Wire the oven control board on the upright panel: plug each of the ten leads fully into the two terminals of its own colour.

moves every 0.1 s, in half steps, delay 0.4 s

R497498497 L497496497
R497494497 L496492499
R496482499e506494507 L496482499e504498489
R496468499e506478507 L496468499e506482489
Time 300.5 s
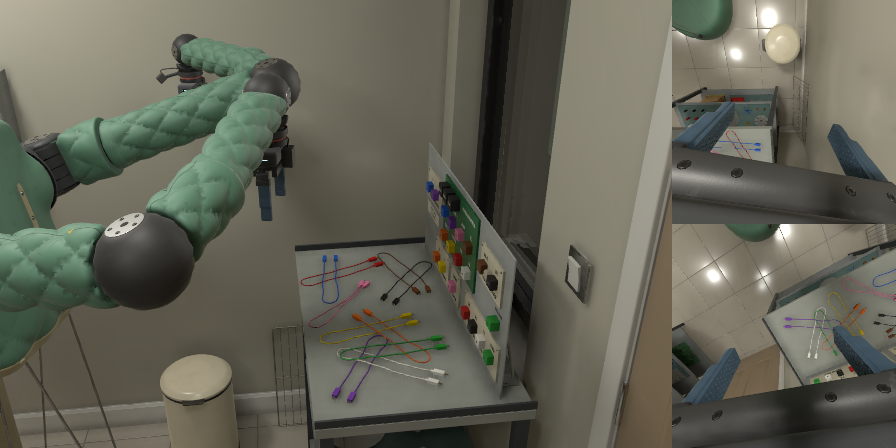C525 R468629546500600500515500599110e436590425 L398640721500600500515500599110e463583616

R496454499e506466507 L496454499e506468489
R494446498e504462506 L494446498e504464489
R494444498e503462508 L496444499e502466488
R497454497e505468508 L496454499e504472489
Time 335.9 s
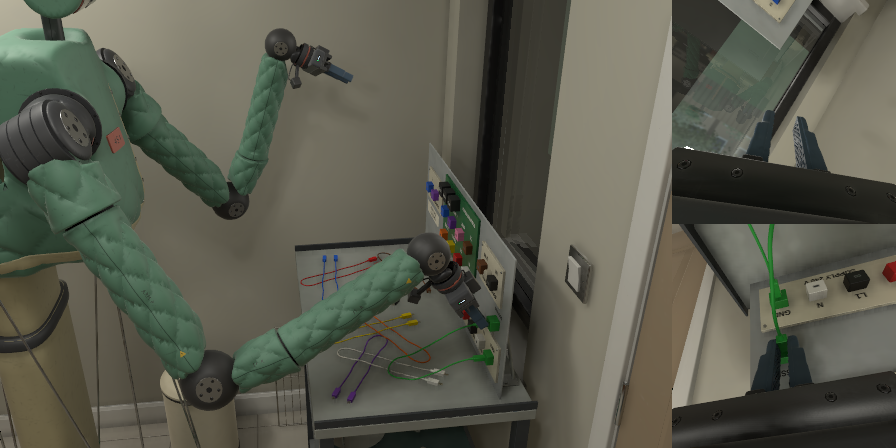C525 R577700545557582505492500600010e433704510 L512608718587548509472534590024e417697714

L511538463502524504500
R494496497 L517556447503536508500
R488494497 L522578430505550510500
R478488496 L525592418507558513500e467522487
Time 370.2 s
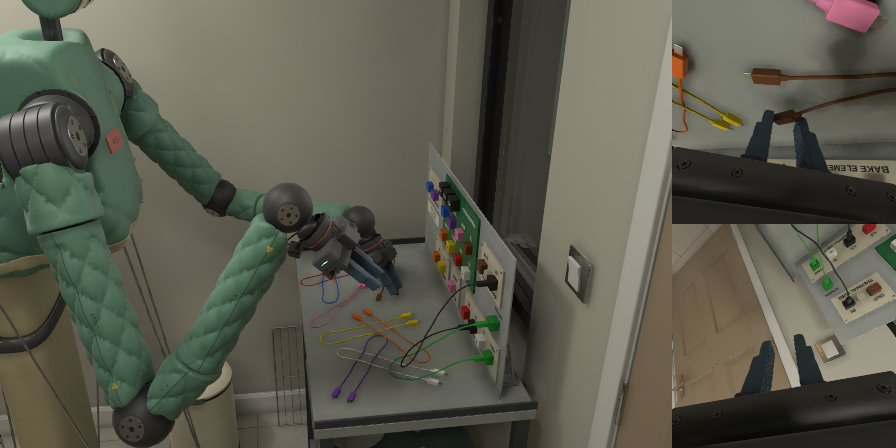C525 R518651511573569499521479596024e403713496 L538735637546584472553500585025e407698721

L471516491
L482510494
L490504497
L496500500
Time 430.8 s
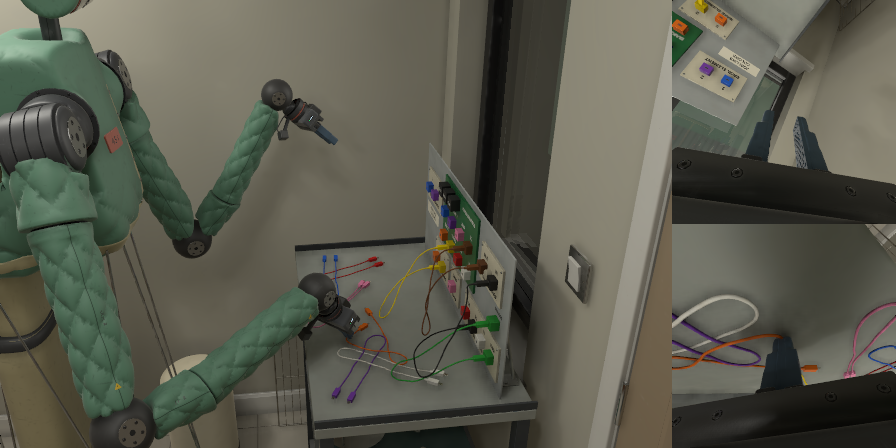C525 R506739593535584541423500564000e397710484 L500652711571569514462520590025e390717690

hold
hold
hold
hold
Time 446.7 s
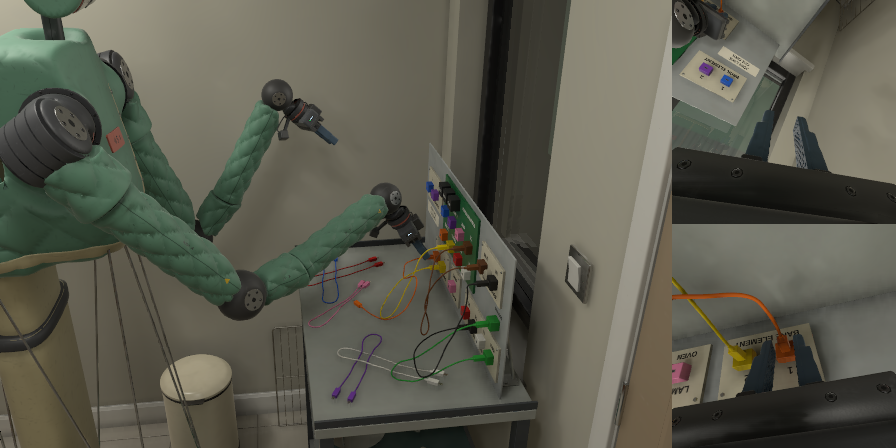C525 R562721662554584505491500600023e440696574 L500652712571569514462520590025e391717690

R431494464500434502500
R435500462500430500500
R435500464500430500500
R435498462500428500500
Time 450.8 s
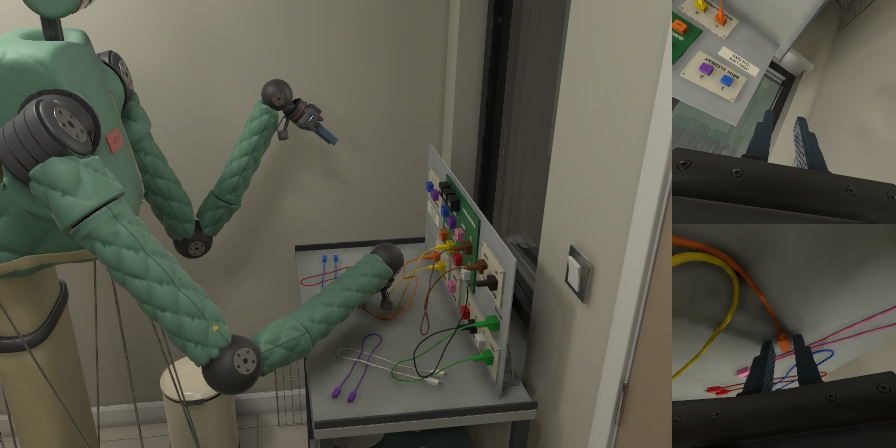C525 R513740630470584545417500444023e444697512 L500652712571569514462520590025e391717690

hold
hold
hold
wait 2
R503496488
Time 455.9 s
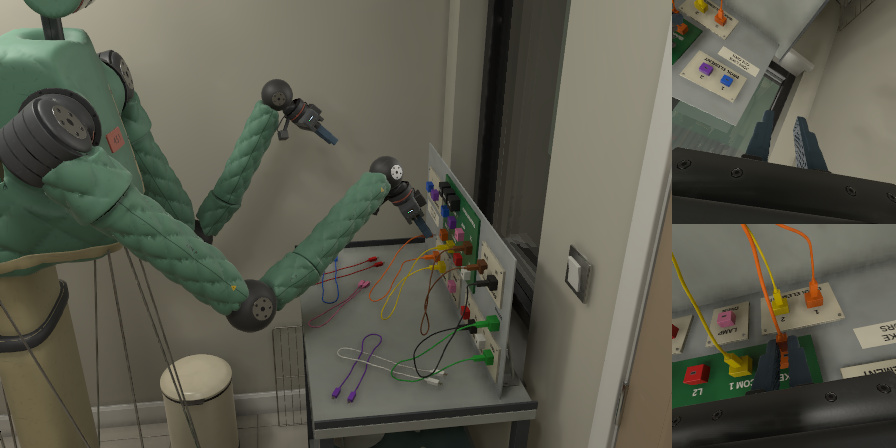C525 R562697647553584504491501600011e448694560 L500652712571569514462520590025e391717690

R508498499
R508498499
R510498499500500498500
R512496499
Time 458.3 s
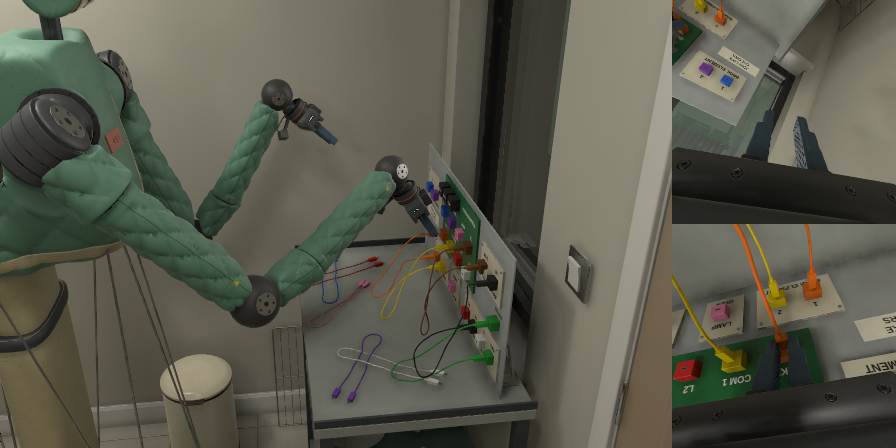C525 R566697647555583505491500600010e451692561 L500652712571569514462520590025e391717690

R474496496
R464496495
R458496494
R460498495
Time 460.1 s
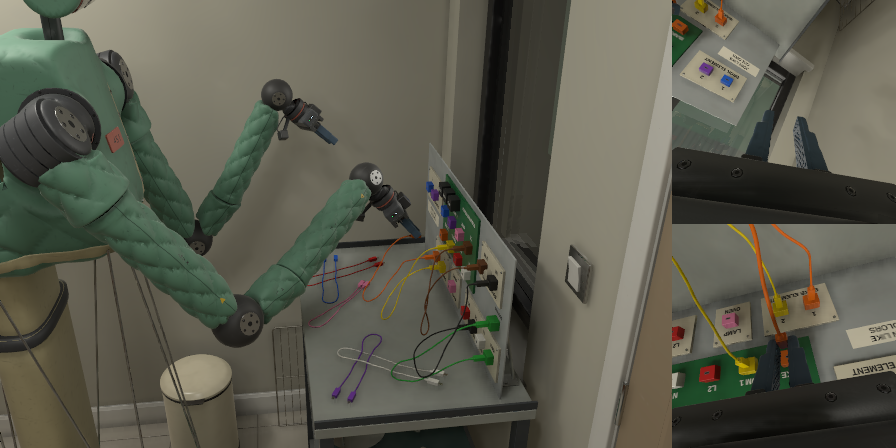C525 R554697646564577506491499600010e441700555 L500652712571569514462520590025e391717690

R528496504
R516496499
R506496497
hold
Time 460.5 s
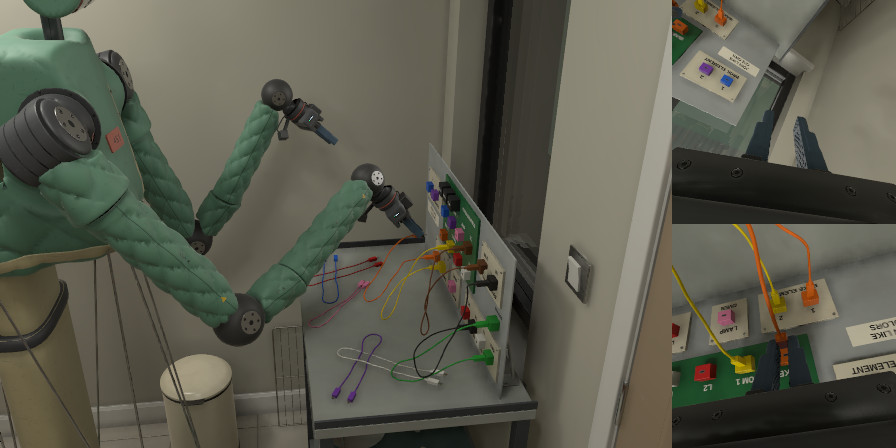C525 R557697647566575506491500600010e442700556 L500652712571569514462520590025e391717690

hold
hold
R498498498
hold
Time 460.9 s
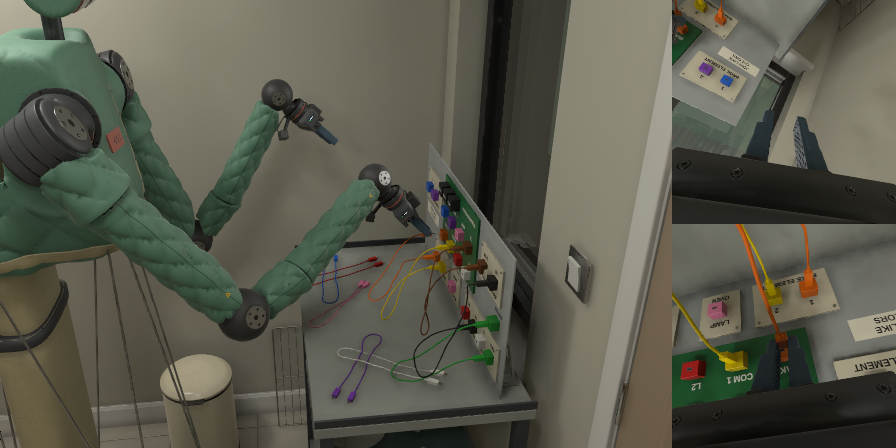C525 R562697648567574506491500600010e444698557 L500652712571569514462520590025e391717690

hold
hold
hold
hold
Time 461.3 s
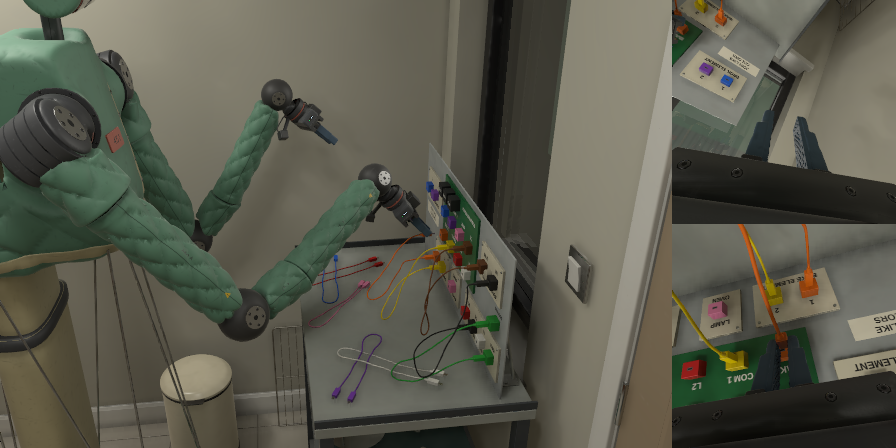C525 R562697648567574506491500600010e444698557 L500652712571569514462520590025e391717690

hold
R501496492
R503498486e513492493
R505498488
R506496495
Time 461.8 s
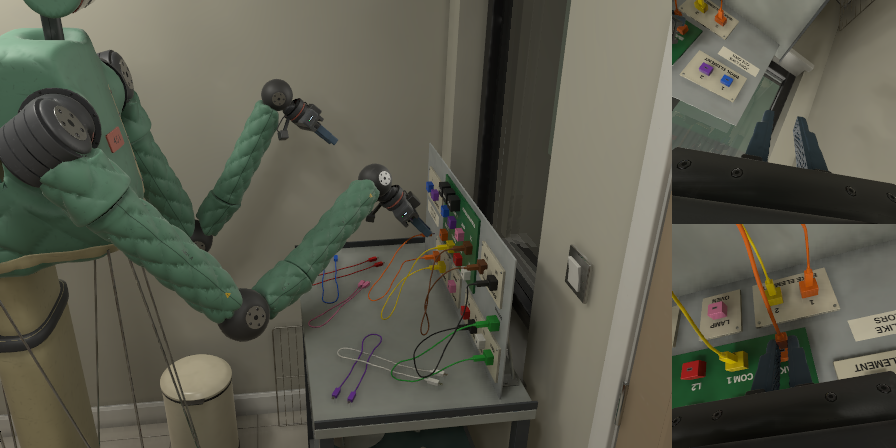C525 R562697648567574506491500600010e444698557 L500652712571569514462520590025e391717690

R508494499
R508496499
R508498499
R510498499500500498500
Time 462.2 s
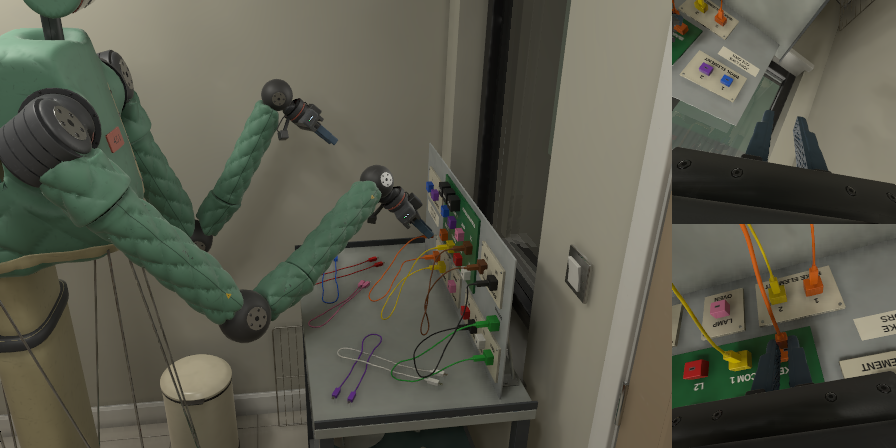C525 R563697647567574506491500600010e445697555 L500652712571569514462520590025e391717690

R510496499
R508496499
R508496499500500498500
hold
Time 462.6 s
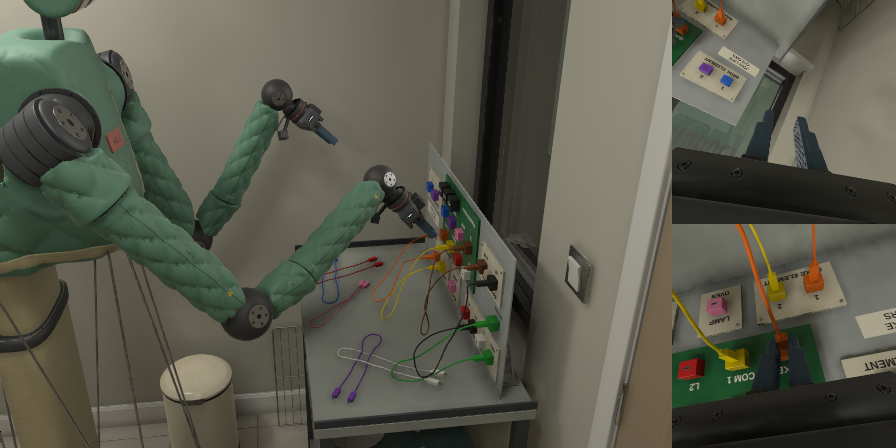C525 R565697647567574506491500600010e446696556 L500652712571569514462520590025e391717690

hold
R510496499
R514496499
R518496500
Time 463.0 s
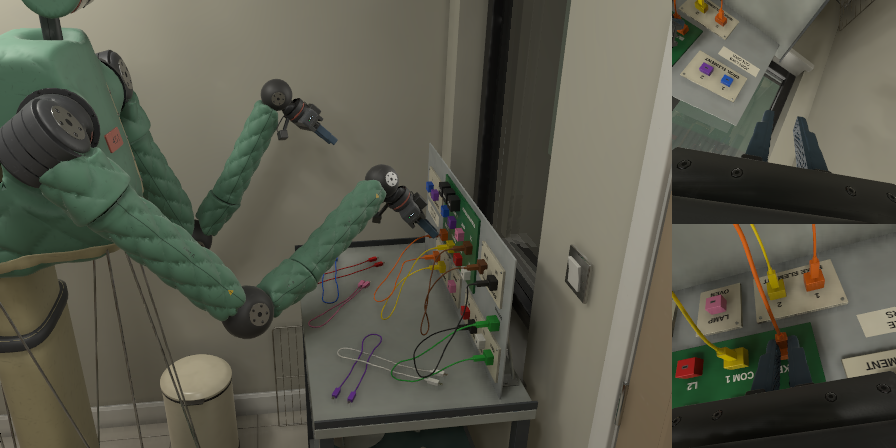C525 R566697647567574506491500600010e447696556 L499652712571569514462520590025e391717690

R522496500
R524498500501500492500
R524498500
R522498500
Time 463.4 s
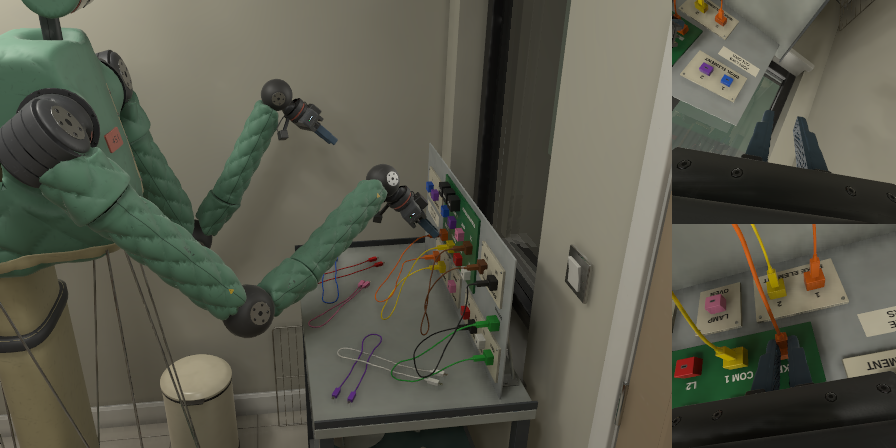C525 R567697647566575505491500600010e447695557 L499652712571569514462520590025e391717690

R520498500
R512498499503498494500
R504496498502498496500
R500496498
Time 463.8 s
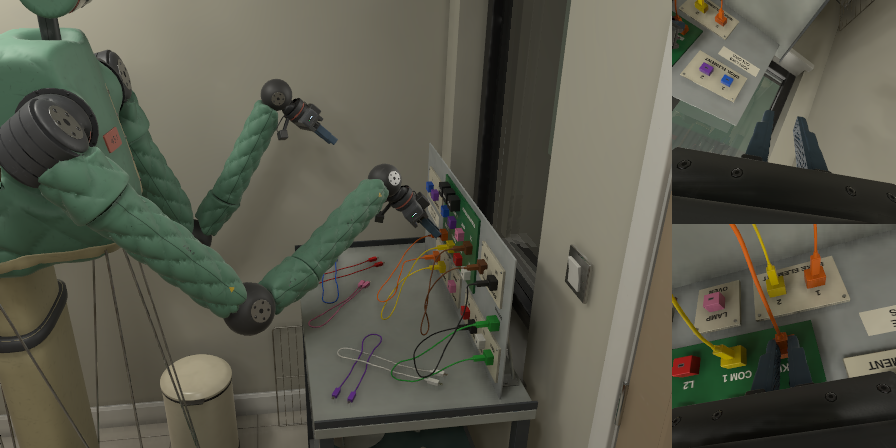C525 R568697647566575505492501600010e448694557 L499652712571569514462520590025e391717690

R496496498502500498500
hold
R496496498
hold
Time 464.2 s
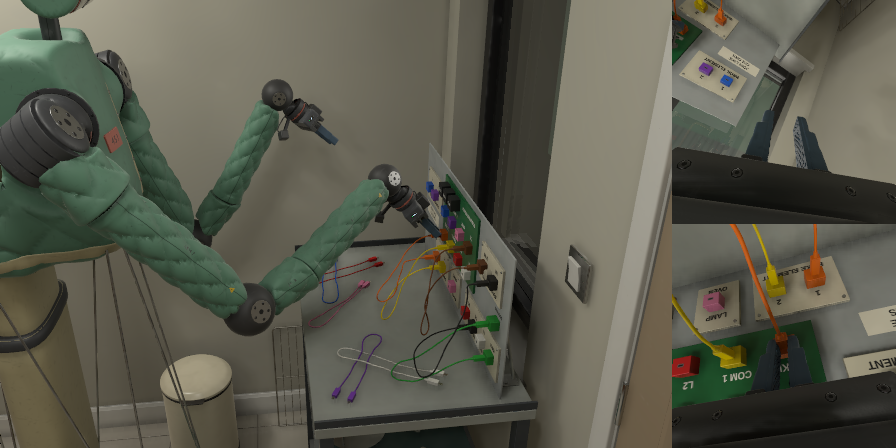C525 R568697647566575505491501600010e448695557 L500652712571569514462520590025e391717690

hold
R496496498500500500514
hold
hold
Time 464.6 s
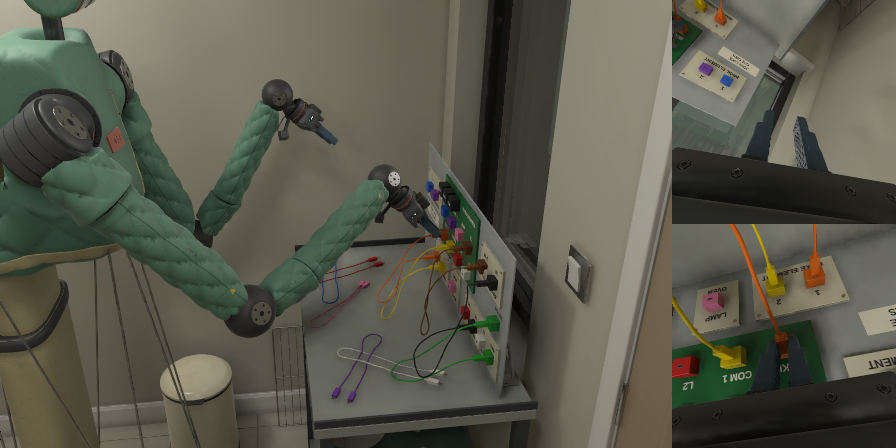C525 R568697647567574506491500600010e448695557 L500652712571569514462520590025e391717690

hold
hold
hold
R496498498 L498498498
R488494497 L498508496500494500500
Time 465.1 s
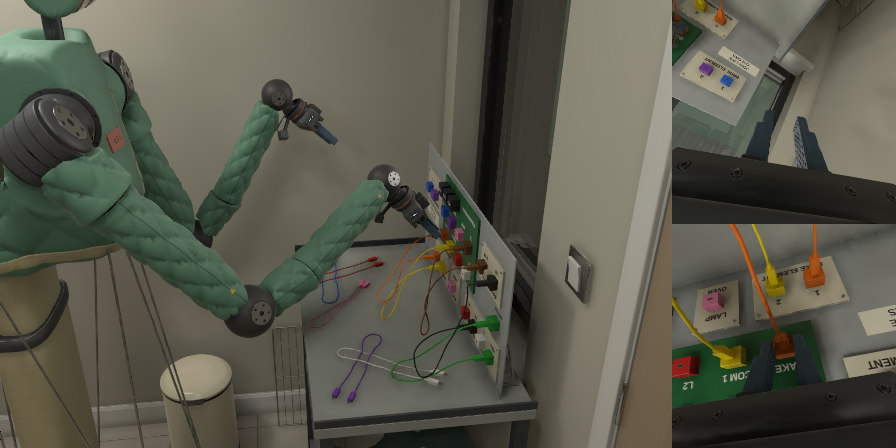C525 R568697647567574506491500600024e447695557 L500652712571569514462520590025e391717690

R474486496 L499522492502488502500
R451476490 L497546484501476506500
R431468480 L498570478503462510500
R415462459500502500500e471526465 L499594470503448514500
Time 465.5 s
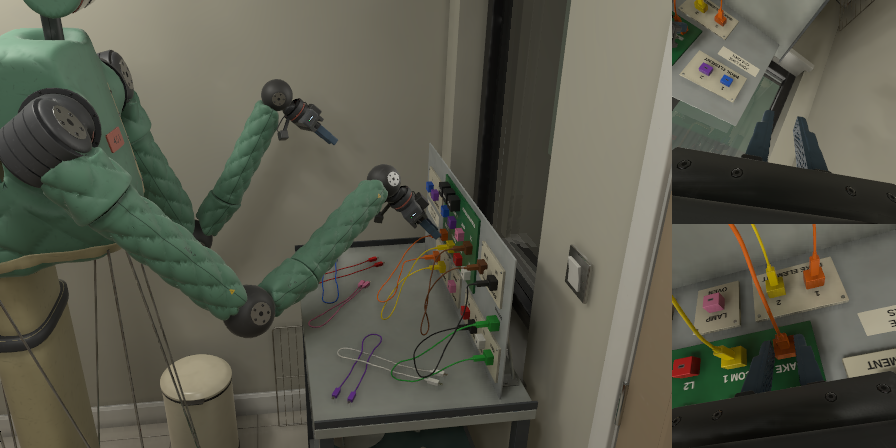C525 R567697647567574506491500600024e447695557 L500652712571569515461520590025e390717690

R411458434500504500500e468528449 L499612466501440516500
R421462411500504500500e467528439 L497618462499438516500
R435464398500506500500e468524433 L497620462499438516500
R441468391500506500500e468520431 L497622462497438516500
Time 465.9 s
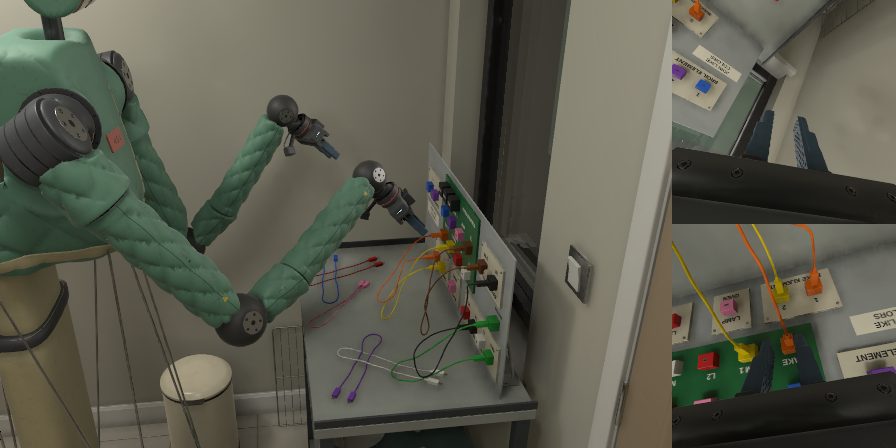C525 R556692644567574506491500600024e443699554 L500665709562573530441517579025e386720683

R444468387500506500500e468518427 L495622461495440516500
R450466383500508500500e472512425 L495622461493444513500
R462464378500508500500 L495618465493452509500
R477464376498508502500 L496604476495470506500e503496470
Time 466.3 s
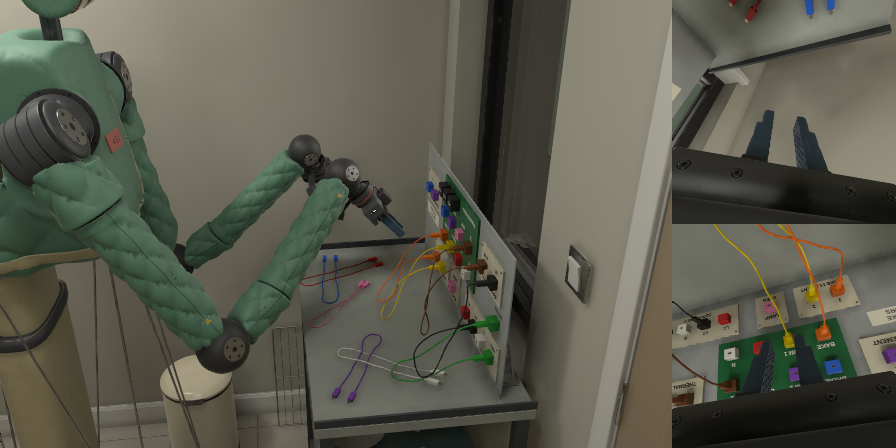C525 R540684625567574504495500600024e435706540 L500691701533579552411508544025e381723663

R487462372498508502500 L497588488498484504500e494502505
R489460375500508500500 L496560500498494502500e495502512
R486464380500508500500 L498534500e500500502
R480462378498508500500 L498514500
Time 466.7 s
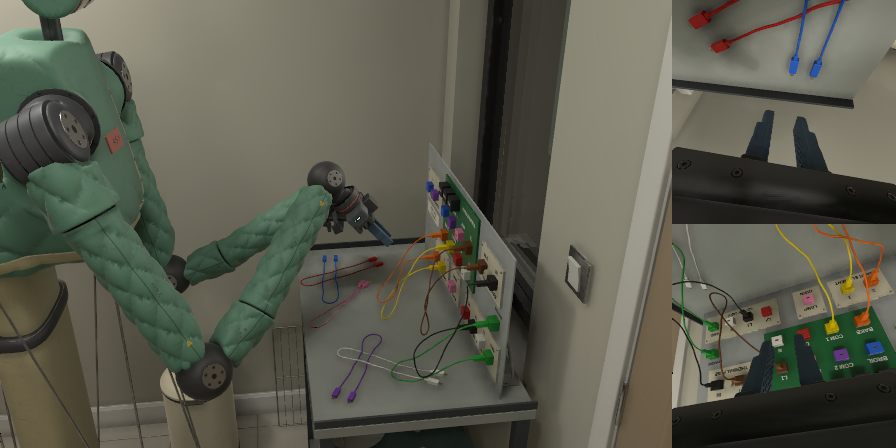C525 R531677600567574501499499600024e427709524 L499718693505583555400501507025e382722645

R476462378498506500500
R472464379500506500500
R472466385500508500500
R472470401e475486438
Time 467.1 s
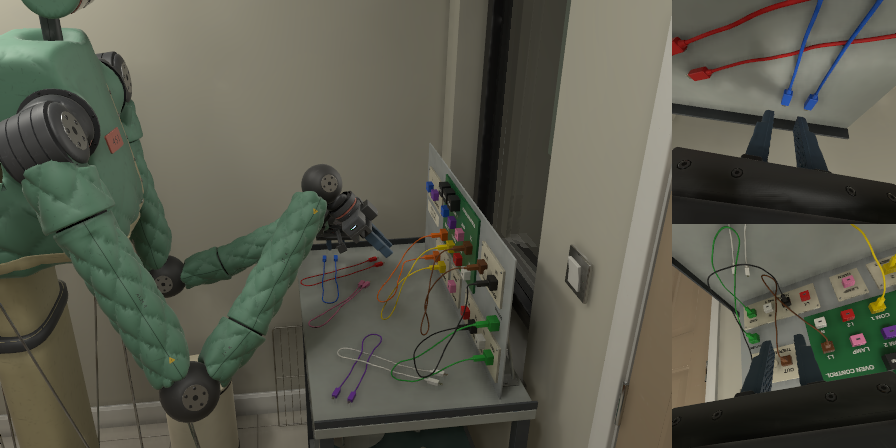C525 R529671576567574498504499600024e423708507 L499729692501584555400500502025e380723645

R477474422498506500500e481486446
R482482448
R489486469
R493492487500502500500
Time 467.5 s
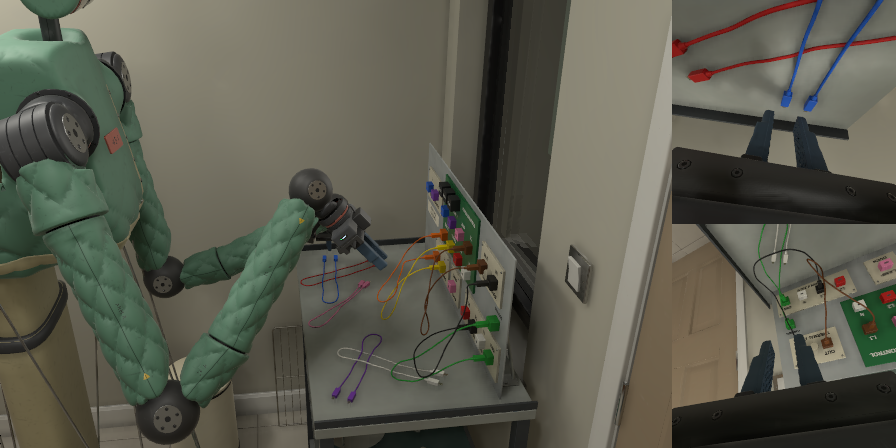C525 R523664549567574494509499600024e416706491 L499730692501584555400500503025e379723645

hold
hold
L498498502
hold
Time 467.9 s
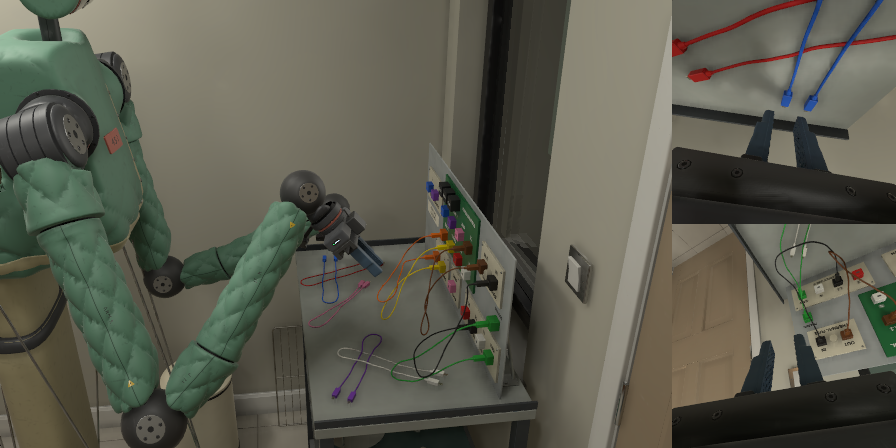C525 R520660536567574492511500599024e412704482 L499730692501584554400500503025e379723645

hold
R498496504 L498498504
R497498506 L499500506
R497498506
L498498502
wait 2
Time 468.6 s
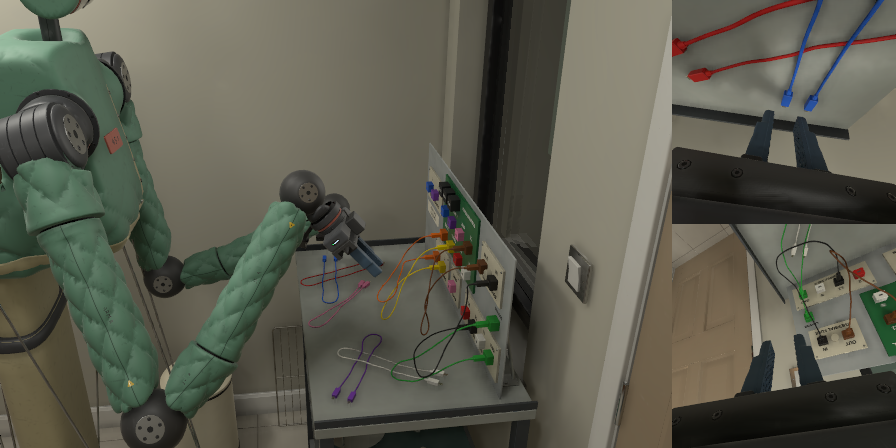C525 R520660536567574492512500599024e412704482 L499730692501584554400500503025e379723645

L498502504
L497508508
L497518514
L497526516
L497532516
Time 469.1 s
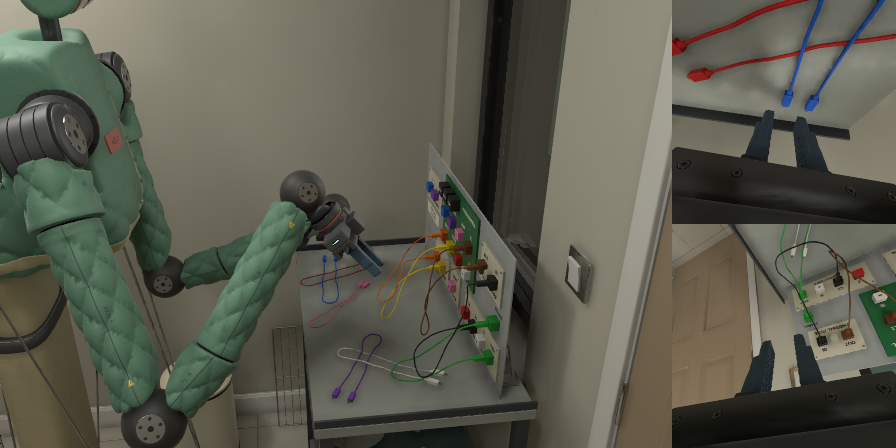C525 R520660536566574492512500599024e412704482 L499730693501584554400500503025e380723645

L497532512
L497522506
L496514502
L496506502
